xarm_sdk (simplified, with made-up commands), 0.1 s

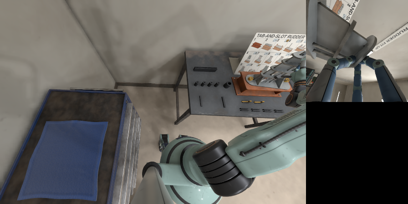R 473 -573 1091, 91 -40 14, -10 11 99, 1, tips 0 -11 145, 5 6 144, -5 5 144. Base. Camera 29 213 1501, 37 2 -93, 5 -100 0
arm.set_servo_cartesian([473.4, -573.0, 1090.6, 82.1, 3.4, 65.7])
arm.set_gripper_position(8)
arm.move_thumb(0.0, -10.9, 145.3)
arm.move_index(5.0, 5.7, 144.1)
arm.move_middle(-5.5, 5.3, 144.1)
base.move(0.0, 0.0, 0.0)

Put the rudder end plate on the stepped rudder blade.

arm.set_servo_cartesian([473.4, -573.0, 1087.6, 81.9, 3.5, 65.7])
arm.set_gripper_position(131)
arm.move_thumb(0.0, 12.4, 130.3)
arm.move_index(-18.2, -13.1, 121.1)
arm.move_middle(19.6, -11.1, 122.1)
